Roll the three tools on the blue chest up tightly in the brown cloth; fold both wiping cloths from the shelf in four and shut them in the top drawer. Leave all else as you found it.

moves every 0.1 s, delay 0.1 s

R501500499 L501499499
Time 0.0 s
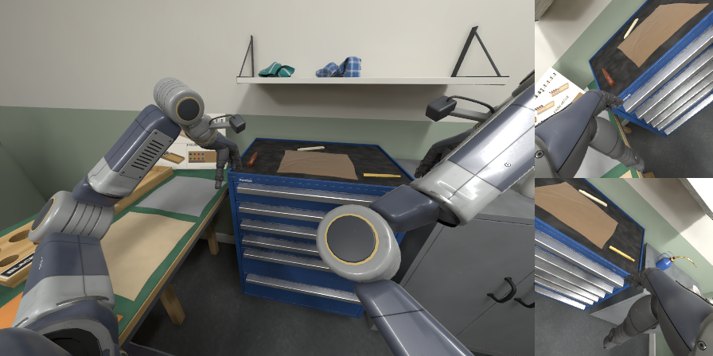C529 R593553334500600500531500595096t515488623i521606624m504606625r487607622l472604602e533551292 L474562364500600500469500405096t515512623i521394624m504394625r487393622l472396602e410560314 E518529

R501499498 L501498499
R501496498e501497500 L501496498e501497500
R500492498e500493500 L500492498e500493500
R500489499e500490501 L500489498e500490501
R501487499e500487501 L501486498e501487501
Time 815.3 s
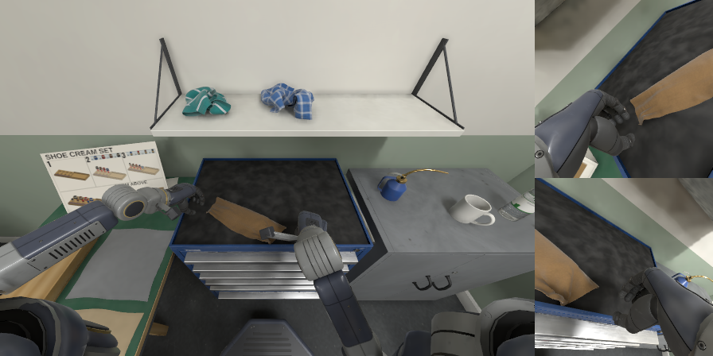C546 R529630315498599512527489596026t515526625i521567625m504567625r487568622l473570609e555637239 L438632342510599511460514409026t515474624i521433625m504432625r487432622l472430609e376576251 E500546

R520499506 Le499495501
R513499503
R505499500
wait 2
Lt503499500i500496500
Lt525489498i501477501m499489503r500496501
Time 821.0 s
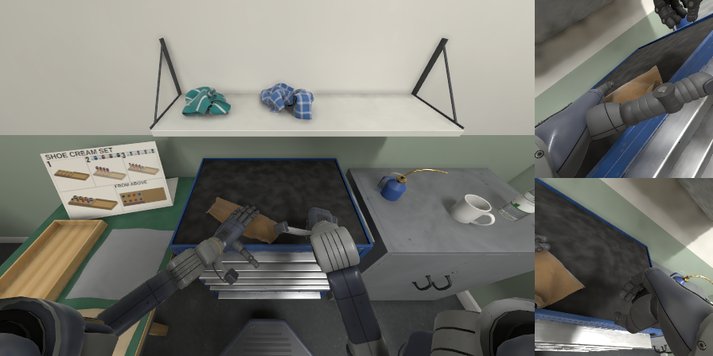C546 R534629317498599512527489596026t515526625i521567625m504567625r487568622l473570609e555637238 L481653323526592531457539418096t622499532i527356597m504347602r482355597l460377585e397616236 E500546

L501505499e502501499
L500505499e502501499
L500504500e502502500
L501504500e502502501
L501505501e502502501
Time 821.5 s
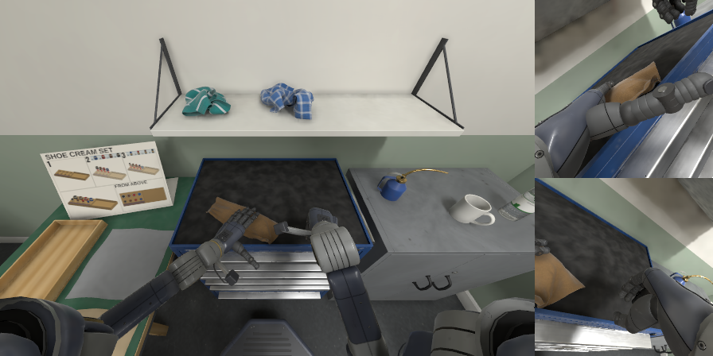C546 R534629317498599512527489596026t515526625i521567625m504567625r487568622l473570609e555637239 L481655324526592531457539419096t622499532i527356597m504347602r482354596l460377585e398616235 E500546

L501505501e502502502
L501504500e501501502
Le500500502
hold
hold
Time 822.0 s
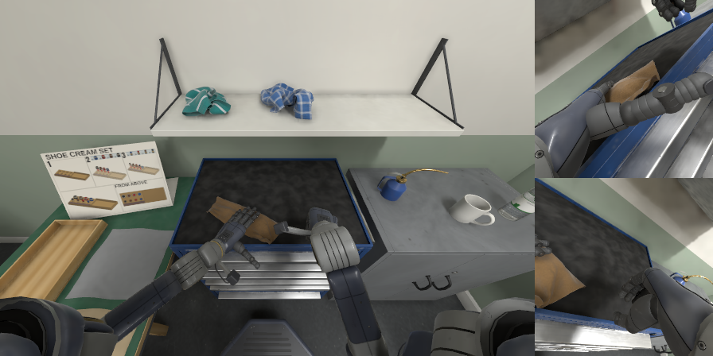C546 R534629317498599512527489596026t515526625i521567625m504567625r487568622l473570609e555637239 L482656324526591532458540419096t622499532i527355596m504346601r482353595l460377585e399617235 E500546

hold
hold
hold
hold
hold
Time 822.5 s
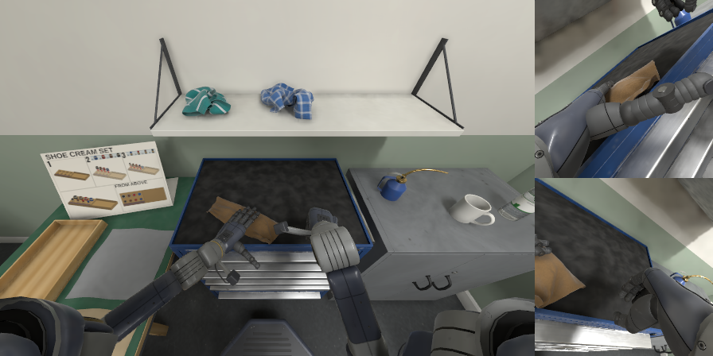C546 R534629317498599512527489596026t515526625i521567625m504567625r487568622l473570609e555637239 L482656324526591532458541419096t622499532i527355596m504346601r482353595l460377585e399617235 E500546

hold
hold
hold
hold
hold
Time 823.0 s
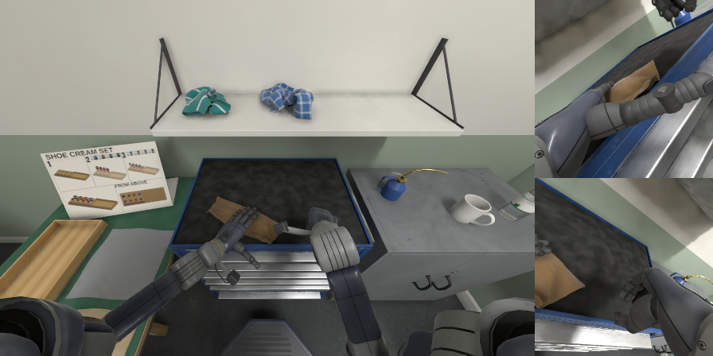C546 R534629317498599512527489596026t515526625i521567625m504567625r487568622l473570609e555637239 L482656324526591532458541419096t622499532i527355596m504346601r482353595l460377585e399617235 E500546

hold
hold
hold
hold
hold
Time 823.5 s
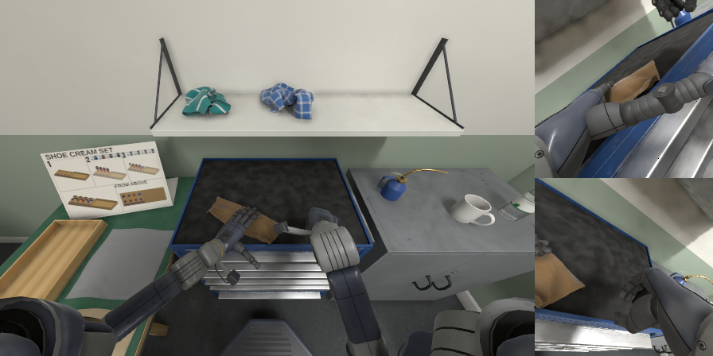C546 R534629317498599512527489596026t515526625i521567625m504567625r487568622l473570609e555637239 L482656324526591532458541419096t622499532i527355596m504346601r482353595l460377585e399617235 E500546

L501503501
L502503503
L503503504
L503503504
L502503504
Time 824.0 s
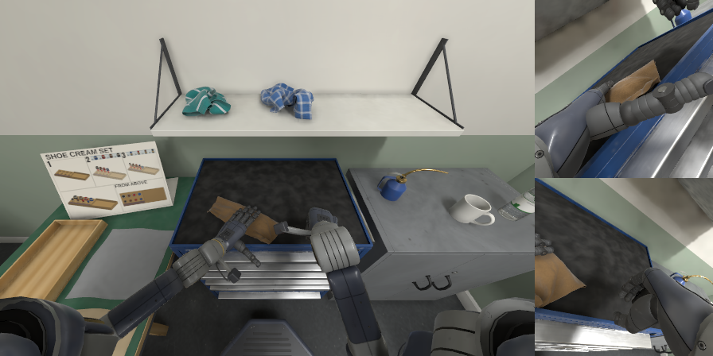C546 R534629317498599512527489596026t515526625i521567625m504567625r487568622l473570609e555637239 L483657326526591532458541419096t622499532i527355596m504346601r482353595l460376584e400618237 E500546

L502503503
L503504503
L503504504
L502504504
L502504504
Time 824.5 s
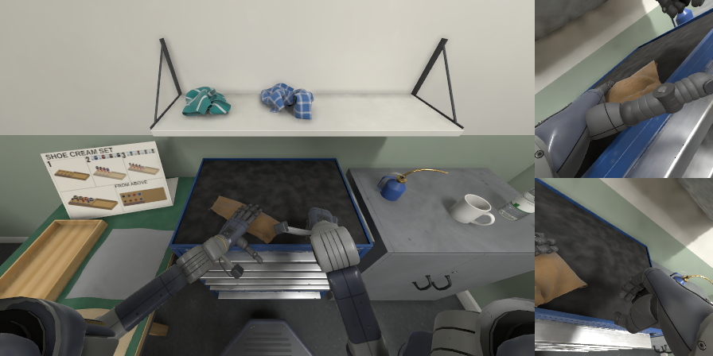C546 R534629317498599512527489596026t515526625i521567625m504567625r487568622l473570609e555637239 L484657329526591532457541419096t622499532i527356596m504346602r482354596l460375582e401619240 E500546

hold
Ll500503503
hold
hold
hold
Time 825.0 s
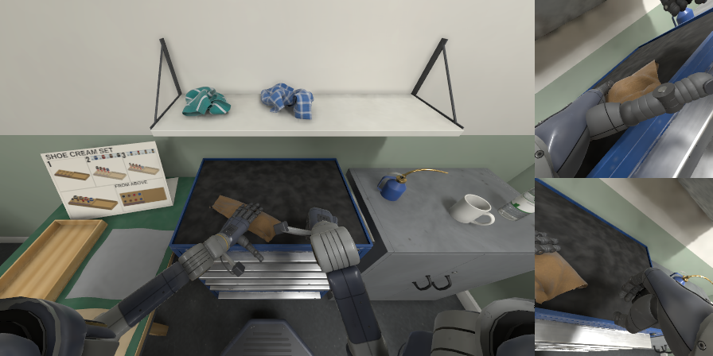C546 R534629317498599512527489596026t515526625i521567625m504567625r487568622l473570609e555637239 L484657330526591532457541419096t622499532i527356596m504347602r482354596l460374581e401620240 E500546

Ll500503504
L500504500
L501504502
L502504504
L503505504
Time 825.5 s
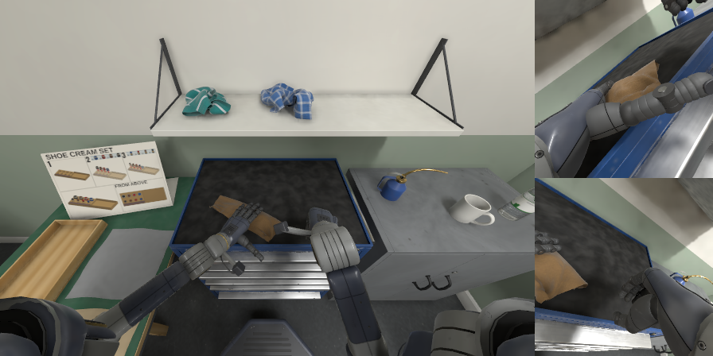C546 R534629318498599512527489596026t515526625i521567625m504567625r487568622l473570609e555637239 L485657331526591533457541419096t622499532i527356596m504347602r482354596l460374581e402620242 E500546

L503505504
L503505505
L503505505
L502505504
L502505503
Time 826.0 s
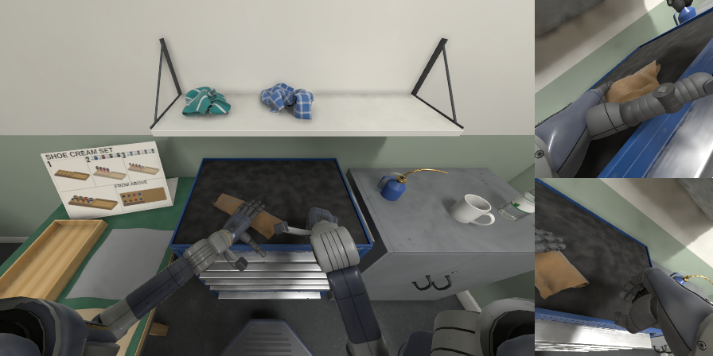C546 R534629317498599512527489596026t515526625i521567625m504567625r487568622l473570609e555637239 L486658334526591533457541419096t622499532i527356596m504347602r482355596l460374580e403621244 E500546

L502505504
L502505504
L502505504
L502504504
L502504503498500500500
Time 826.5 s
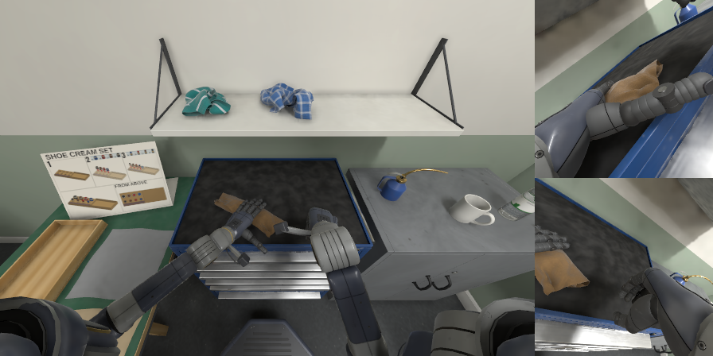C546 R534629317498599512527489596026t515526625i521567625m504567625r487568622l473570609e555637239 L487658337526591532457541419096t622499532i527356596m504347602r482355597l460374581e404622247 E500546

L502504503
L502504504
L502504503
L501504501
hold
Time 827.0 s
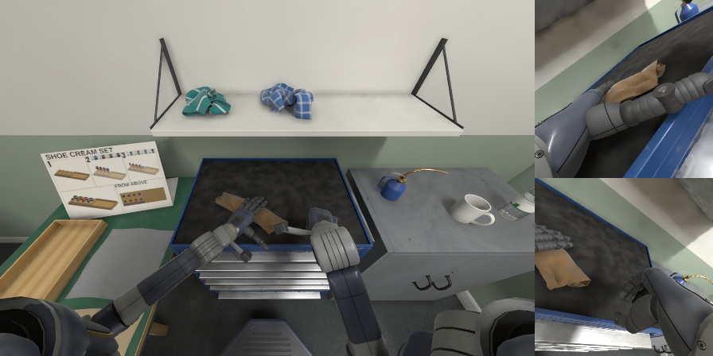C546 R534629317498599512527489596026t515526625i521567625m504567625r487568622l473570609e555637239 L488658339526591532457541419096t622499532i527356596m504347602r482355597l460374581e405623250 E500546

hold
L500498499
L500493498
L500489498
L499487496
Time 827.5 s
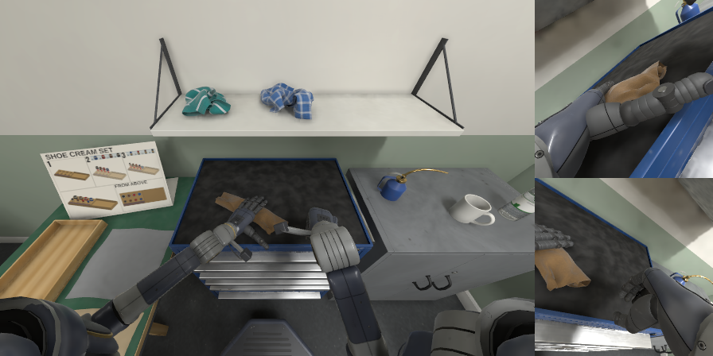C546 R534629317498599512527489596026t515526625i521567625m504567625r487568622l473570609e555637238 L488656339525592531457539419096t622499532i527356597m504347602r482355597l460377585e404622250 E500546

L498488493
L497490491
L496492490
L495494489
L495496488
